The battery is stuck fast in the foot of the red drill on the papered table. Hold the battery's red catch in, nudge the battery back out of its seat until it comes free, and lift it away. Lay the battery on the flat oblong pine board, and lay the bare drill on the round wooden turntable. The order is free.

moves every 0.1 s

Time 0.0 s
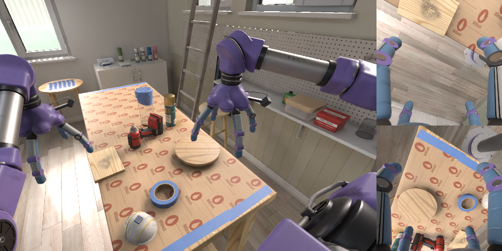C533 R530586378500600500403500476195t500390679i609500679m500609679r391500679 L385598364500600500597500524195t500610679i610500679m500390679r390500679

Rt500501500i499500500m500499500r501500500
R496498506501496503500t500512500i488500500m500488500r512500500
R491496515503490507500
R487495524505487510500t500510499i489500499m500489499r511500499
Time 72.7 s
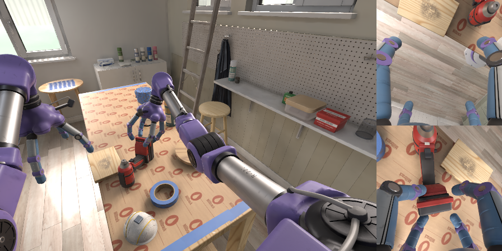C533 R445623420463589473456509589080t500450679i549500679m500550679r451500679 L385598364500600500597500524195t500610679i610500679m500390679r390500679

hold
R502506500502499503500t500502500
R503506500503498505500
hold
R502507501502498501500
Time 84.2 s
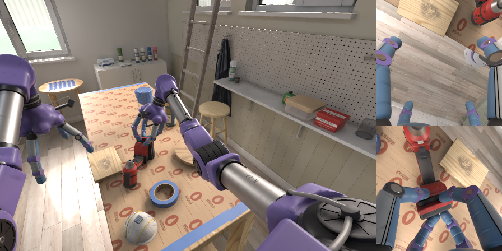C533 R445624420458588478455501589044t500459676i522490672m494523675r476513672 L385598364500600500597500524195t500610679i610500679m500390679r390500679

R500501500501500501500
R500497501i481510489
R500494502r520487489
R500489504t500515493
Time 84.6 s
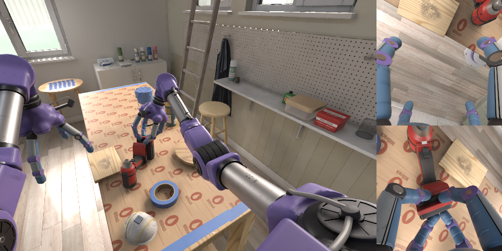C533 R446622421458588478456501590040t500463675i521490672m493523674r476512673 L385598364500600500597500524195t500610679i610500679m500390679r390500679

R501484506
R501482508
R502482509
R501488505
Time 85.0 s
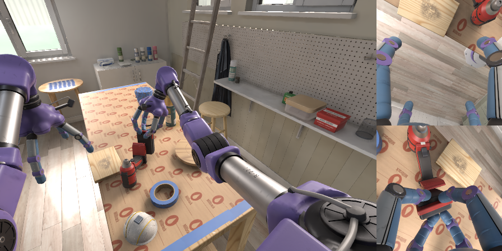C533 R446616424457588478455500589040t500463675i521490672m493523674r476512673 L385598364500600500597500524195t500610679i610500679m500390679r390500679

hold
R500499500
hold
R500498501 L499500499
R497494503 L496500498500499500500
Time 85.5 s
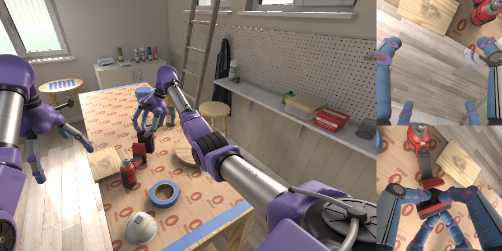C533 R446615424457588478455500589040t500463675i521490672m493523674r476512673 L385598364500600500597500524195t500610679i610500679m500390679r390500679

R494490506 L491501497
R492486508500501499500 L484501494500498501500
R491483509500503499500 L479502492499497501500
R489482509500510500500 L475502489499496501500
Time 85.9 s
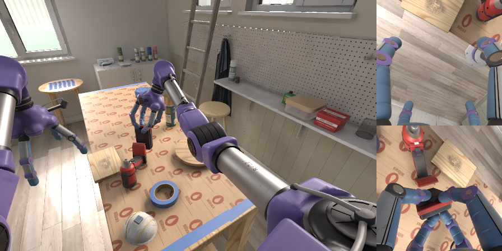C533 R443610427457588479457501590040t500463675i521490672m493523674r476512673 L379599361499600499596501527195t500610679i610500679m500390679r390500679

R487483509501516500500 L472502488499495501500
R485486506501519499500 L470502487500495501500
R482487503500520499500 L470502486499495501500
R481491500500520499500 L473502486499496501500
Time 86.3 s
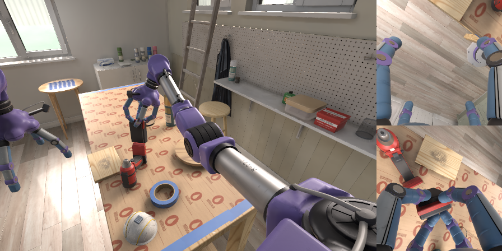C533 R436605430454589491482501598040t500463675i521490672m493523674r476512673 L367600356498600498594502534195t500610679i610500679m500390679r390500679

R480493497500519499500 L476501488499496501500
R479496494500519499500 L482501491500497501500
R479498493500519500500 L487500493500498501500
R479499492500519500500 L494501496
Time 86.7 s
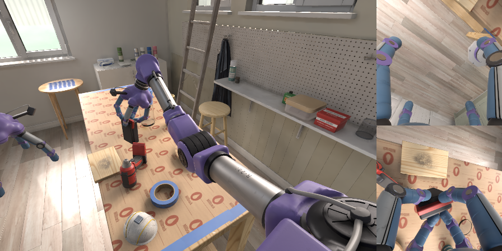C533 R428603429455589504510501599040t500463675i521490672m493523674r476512673 L359600352497600497593504538195t500610679i610500679m500390679r390500679

R479500492500519499500
R478500492500519499500 L500500500
R479501491501519499500
R479501491501519500500m508476485r520488488
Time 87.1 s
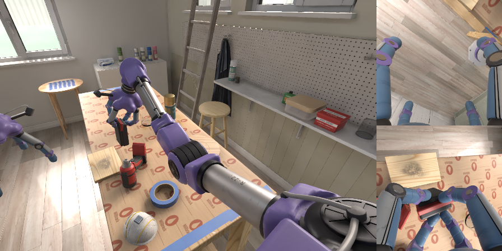C533 R419604426459590517538500593040t500463675i521490672m493523674r476512673 L358600351497600497593504538195t500610679i610500679m500390679r390500679

R479501491500519500500
R479502492500519499500
R479502492500519499500
R479502491500519499500
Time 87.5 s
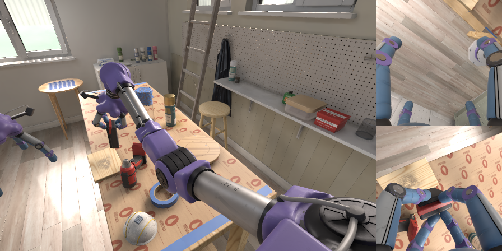C533 R410605423466590527562500578040t500463675i521490672m493523674r476512673 L358600351497600497593504538195t500610679i610500679m500390679r390500679

R479503491500519499500
R478503491501519499500
R478503491501519499500
R479504491501519499500
